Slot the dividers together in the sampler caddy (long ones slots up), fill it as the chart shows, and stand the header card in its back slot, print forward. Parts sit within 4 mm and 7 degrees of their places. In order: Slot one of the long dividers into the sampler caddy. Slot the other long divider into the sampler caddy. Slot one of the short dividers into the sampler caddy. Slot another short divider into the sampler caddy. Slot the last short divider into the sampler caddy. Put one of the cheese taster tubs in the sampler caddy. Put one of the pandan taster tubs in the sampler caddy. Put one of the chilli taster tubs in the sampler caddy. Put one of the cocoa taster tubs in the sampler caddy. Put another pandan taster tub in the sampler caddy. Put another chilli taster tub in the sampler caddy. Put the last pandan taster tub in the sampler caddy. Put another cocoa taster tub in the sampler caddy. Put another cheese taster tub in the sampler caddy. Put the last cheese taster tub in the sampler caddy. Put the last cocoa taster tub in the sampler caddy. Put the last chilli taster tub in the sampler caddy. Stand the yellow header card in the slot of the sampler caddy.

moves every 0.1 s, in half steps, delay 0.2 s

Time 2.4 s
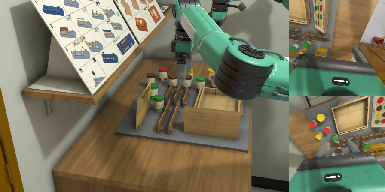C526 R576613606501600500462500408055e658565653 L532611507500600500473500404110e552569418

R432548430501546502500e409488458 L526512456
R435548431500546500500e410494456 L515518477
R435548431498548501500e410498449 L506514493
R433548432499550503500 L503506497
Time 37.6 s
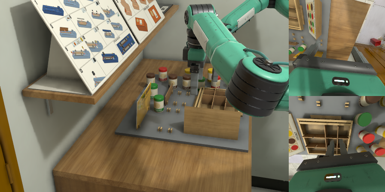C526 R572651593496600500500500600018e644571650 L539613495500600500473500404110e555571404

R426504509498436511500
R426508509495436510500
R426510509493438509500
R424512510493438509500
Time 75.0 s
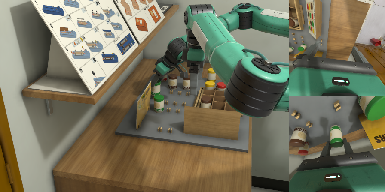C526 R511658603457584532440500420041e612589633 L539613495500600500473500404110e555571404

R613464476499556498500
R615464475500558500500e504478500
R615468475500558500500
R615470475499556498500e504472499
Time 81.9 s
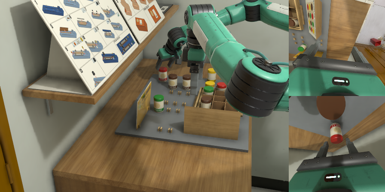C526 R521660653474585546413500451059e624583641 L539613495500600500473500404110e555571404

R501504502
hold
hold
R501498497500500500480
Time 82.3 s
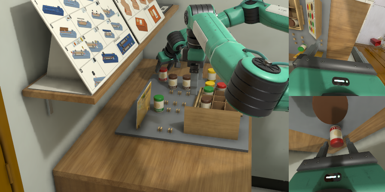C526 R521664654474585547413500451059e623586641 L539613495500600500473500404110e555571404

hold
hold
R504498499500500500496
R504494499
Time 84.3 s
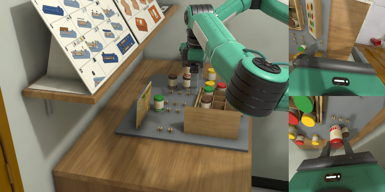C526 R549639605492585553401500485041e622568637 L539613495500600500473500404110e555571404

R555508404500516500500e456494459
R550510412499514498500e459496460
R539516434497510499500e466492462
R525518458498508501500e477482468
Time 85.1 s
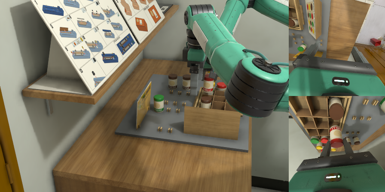C526 R565643577501585553400500501041e609564623 L539613495500600500473500404110e555571404

R502498499
hold
R502504499
R500516500
R499534498
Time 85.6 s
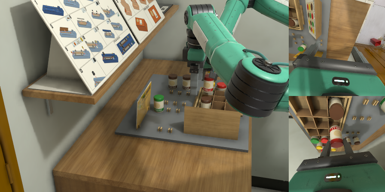C526 R565643577501585553400500501041e609564623 L539613495500600500473500404110e555571404

R499552498
R500560500
R503560501
R503552501
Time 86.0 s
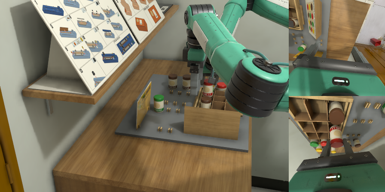C526 R564650577501585553400500501041e607568622 L539613495500600500473500404110e555571404

R502540499
R502524499
R502512499
R502504499498500501513
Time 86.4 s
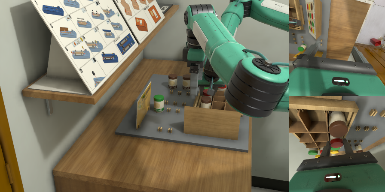C526 R564661577501585553400500501041e604574621 L539613495500600500473500404110e555571404

hold
hold
hold
R503486501
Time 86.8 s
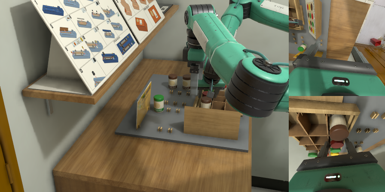C526 R564663577501585553400500501054e604575622 L539613495500600500473500404110e555571404

R503468501
R493448498500494500500
R475436497498484501500e511462500
R449440496494472500505e510464498
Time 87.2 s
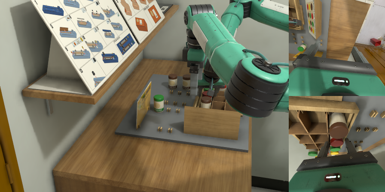C526 R564660577501585553400500501054e605574622 L539613495500600500473500404110e555571404

R420458492489464498500
R398478490488456496500
R391494491488452496500
R389502490489450498500
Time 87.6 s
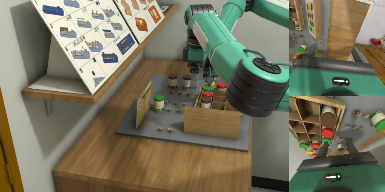C526 R554649576492587548401500483059e607567622 L539613495500600500473500404110e555571404

R393508490489452498500
R397512489490454495500
R406518489492460495500
R425524490494468496500
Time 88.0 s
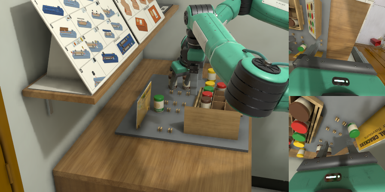C526 R531649574480591536413500451059e603571619 L539613495500600500473500404110e555571404

R450526494495478498500
R475520497496486500500
R494510500498494501500
hold
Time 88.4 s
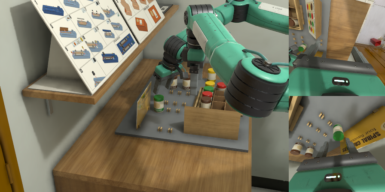C526 R514654572477594526426501432059e598578614 L539613495500600500473500404110e555571404

hold
hold
R498512501
R497526503
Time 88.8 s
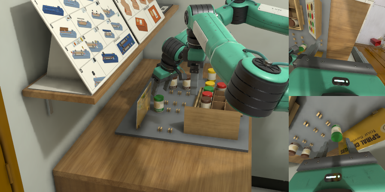C526 R513655572476594524428500430059e598579614 L539613495500600500473500404110e555571404

R498538505
R498538505e493522494
R498530505e492512490
R499516503e492508490
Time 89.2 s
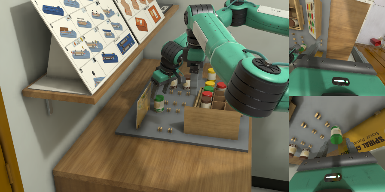C526 R512660573476594525428500430059e597582614 L539613495500600500473500404110e555571404

Re496506495
R503500501
hold
R503500501500500500480
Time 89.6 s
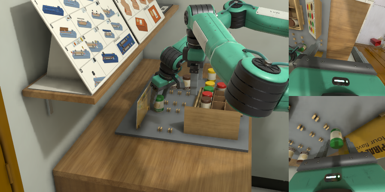C526 R512665573476594525428500430059e596583613 L539613495500600500473500404110e555571404

hold
hold
hold
R502494499
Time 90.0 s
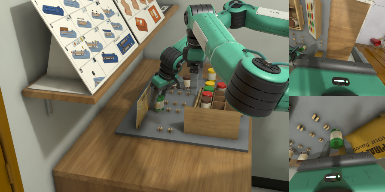C526 R512665573476594525428500430042e596583613 L539613495500600500473500404110e555571404

R506478500500500500496
R514458499
R539440500
R566436500
R589444502
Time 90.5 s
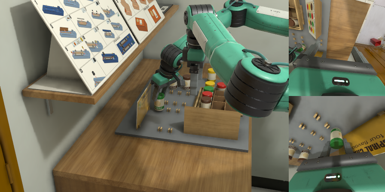C526 R513661573476594525428500430041e597581614 L539613495501600500473500404110e555571404

R599454500
R603464501
R605470500
R607476499
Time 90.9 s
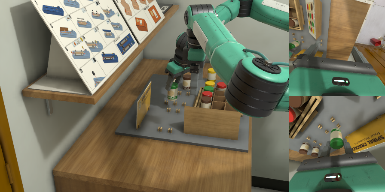C526 R529649573476594525428500430041e606572623 L539613495500600500473500404110e555571404

R607480499e549478539
R607482499
R605484500
R603490501
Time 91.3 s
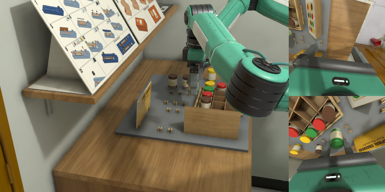C526 R550644573476594524428500430041e617568632 L539613495500600500473500404110e555571404

R592496501
R571506500
R545512500
R523510498e503500501
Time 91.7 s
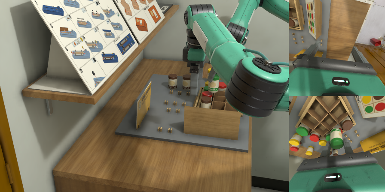C526 R571642573476594524428500430041e626566639 L539613495500600500473500404110e555571404

hold
hold
hold
R502510499
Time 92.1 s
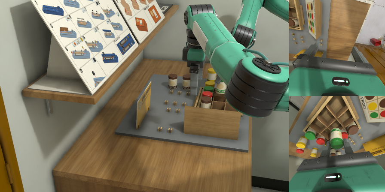C526 R577644573476594524428500430041e628566640 L539613495500600500473500404110e555571404

R501526497
R499544498
R499556498
R502562499
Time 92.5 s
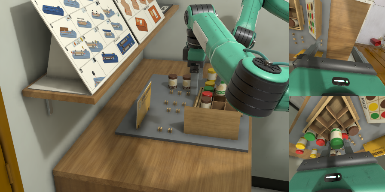C526 R577646573476594524428500430041e627567640 L539613495500600500473500404110e555571404

R502558499
R502544499
R504530499e490514497
R504516499501500502500
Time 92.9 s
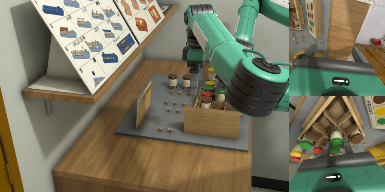C526 R576658573477594524428500430041e624574640 L539613495500600500473500404110e555571404

R502508499501500502513
hold
hold
hold
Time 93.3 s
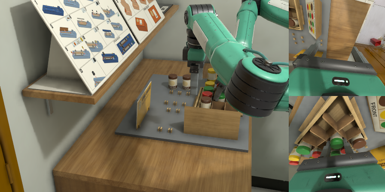C526 R576663573476594525428500430049e622576639 L539613495500600500473500404110e555571404

R502496499
R503480501499500498500
R500462506497502499500
R489448526494504496500
R476446550493508492505
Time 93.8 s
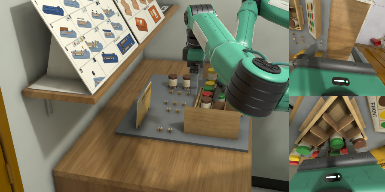C526 R576662573476594524428500430054e623576639 L539613495500600500473500404110e555571404

R465458571490510491500
R459474582490512491500
R457486588487512490500e538508522
R455492588487512490500e530504516
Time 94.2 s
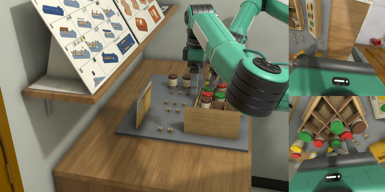C526 R572652582482596521425500434059e632573645 L539613495500600500473500404110e555571404

R457496588487512490500
R456498586488512492500
R456502586486512492500
R456506586486512492500
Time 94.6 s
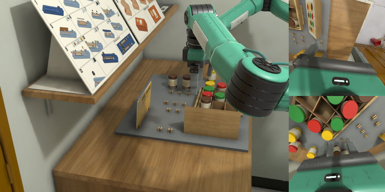C526 R562650601491599513419500441059e639574649 L539613495500600500473500404110e555571404

R458512581489510494500
R463514570492508495500
R475518551494508496500
R484518530495506498500
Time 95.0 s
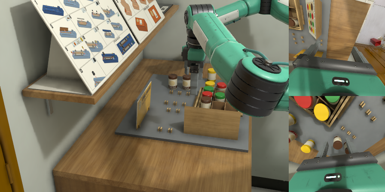C526 R553652619498600503415500448059e640578650 L539613495500600500473500404110e555571404

R494512511
hold
hold
hold
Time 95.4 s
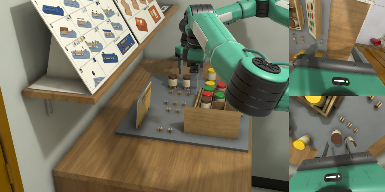C526 R548656627500600499413500451059e637581649 L539613495500600500473500404110e555571404

R504510499
R506524498
R506534498
R502536499e490508495
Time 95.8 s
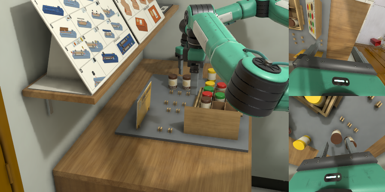C526 R548657627500600500413500451059e637582649 L539613495500600500473500404110e555571404

R502528499e487504494
R501516497e490504495
R501506497e490510497
Re495504498
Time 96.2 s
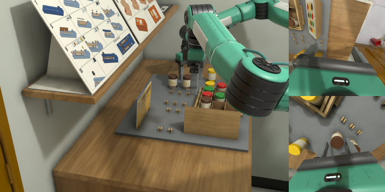C526 R549664627500600500413500451059e637583649 L539613495500600500473500404110e555571404

hold
R502496499500500500480
R501496497
hold
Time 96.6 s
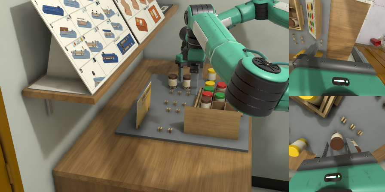C526 R549665627500600500413500451059e636584649 L539613495500600500473500404110e555571404

hold
R504494499
R503476497500500500497
R506454493500500500497
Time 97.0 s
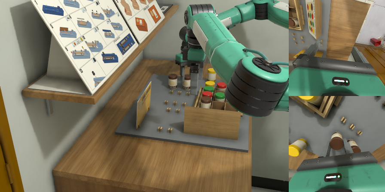C526 R549665627500600500413500451042e636584649 L539613495500600500473500404110e555571404

R517430478
R530418462
R547422443
R558440428
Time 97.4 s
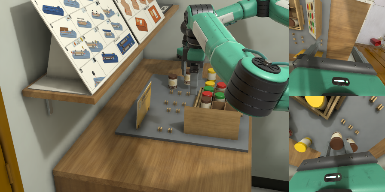C526 R551655624500600500413500451041e638581649 L539613495500600500473500404110e555571404

R565458419
R566472416e516480502
R567482412500500500500
R569488411
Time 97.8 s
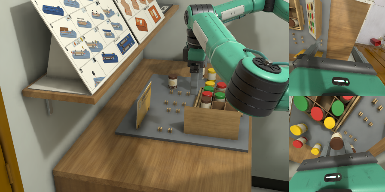C526 R563643609500600500413500451041e645576651 L539613495500600500473500404110e555571404

R568496416
R562502422
R544510442
R527516464e487496494
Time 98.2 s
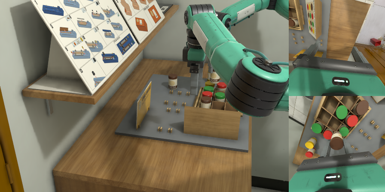C526 R576642592499600500413499451041e647573652 L539613495500600500473500404110e555571404

R515514483
R506504493
hold
hold
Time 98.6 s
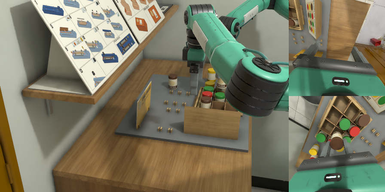C526 R581644585500600500413500451041e646572651 L539613495500600500473500404110e555571404

R499510498
R499524498
R499544498
R499556498
R502560499
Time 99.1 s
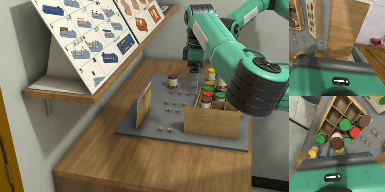C526 R581647585500600500413500451041e645574651 L539613495500600500473500404110e555571404

R502558499
R502544499
R502530499
R502516499e489504494
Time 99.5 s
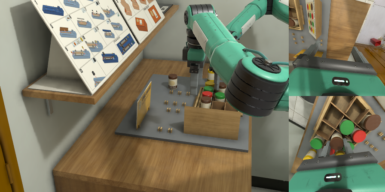C526 R581659585500600500413500451041e642579651 L539613495500600500473500404110e555571404

R502508499502500499513
hold
hold
hold
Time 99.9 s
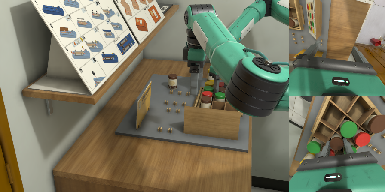C526 R581664585500600500413500451053e641580650 L539613495500600500473500404110e555571404

R502494499
R502476499
R501456502
R503440518
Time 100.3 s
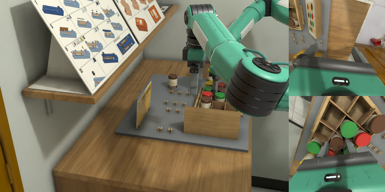C526 R581663585500600500413500451054e641580650 L539613495500600500473500404110e555571404

R503432540500500500505
R505442569e556488517
R506460592e566498520
R506476603e568508521
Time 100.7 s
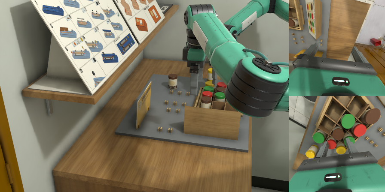C526 R581651591500600500413500451059e646577652 L539613495500600500473500404110e555571404

R503484606e563516518
R503490608e557516514
R503496606e549512511
R503500606
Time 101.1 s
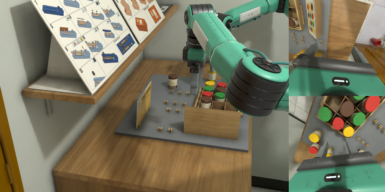C526 R581646613500600500413500451059e661578656 L539613495500600500473500404110e555571404

R503506606
R505524595501500502500
R504536582
R503540552
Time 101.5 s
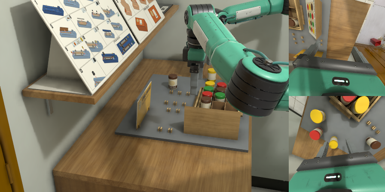C526 R582648635500600500413500451059e671582658 L539613495500600500473500404110e555571404

R500534523
R500520504
hold
hold
